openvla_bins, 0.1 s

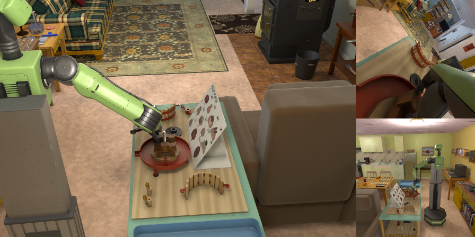R -103 96 1882, 34 73 59, -11 -60 80, 24, tips 15 20 124, 15 73 126, 6 44 74, -10 41 66. Base. Camera 1292, -1 -82 -57

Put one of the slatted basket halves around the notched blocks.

129 121 123 126 127 127 58 128 130 128 128 126 128 128 128 128 128 128 128 128 128 128
